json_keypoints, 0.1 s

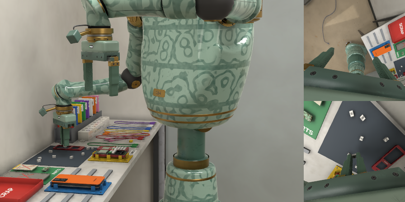R 252 -467 64, 0 -1 -100, 1 -100 1, 13. L 441 135 360, 0 0 -100, 0 -100 0, 110. Base. Camera 1001 1070 503, -60 -78 -16, -79 61 0
{"right": {"points": [251.7, -465.8, 183.9, 251.9, -450.7, 63.8, 252.3, -483.2, 64.1]}, "left": {"points": [441.6, 134.6, 479.7, 441.4, 69.6, 359.7, 441.4, 199.6, 359.7]}, "base": [0.0, 0.0, 0.000]}

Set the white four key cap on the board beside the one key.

{"right": {"points": [228.8, -443.4, 183.5, 223.2, -430.5, 63.5, 233.7, -457.5, 63.6]}, "left": {"points": [441.4, 134.5, 479.7, 441.5, 69.6, 359.7, 441.4, 199.6, 359.8]}, "base": [-0.1, -0.1, 0.000]}
